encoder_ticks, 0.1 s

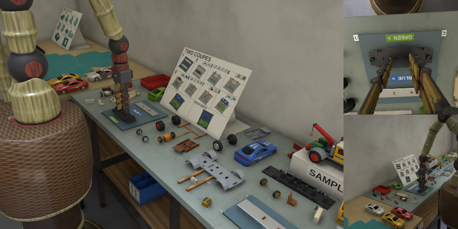R joints -3 0 35 124 1 21 2, 391 22 58, 2 1 -100, 0 100 1, 41. Torso joints 189. Base. Camera -158 -1096 647, 52 72 -46, 81 -58 1
2012,2045,2441,3456,2058,2284,2076,41,189,0,0,2048

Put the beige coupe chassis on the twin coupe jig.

2003,2017,2407,3458,2059,2349,2130,41,189,0,0,2048
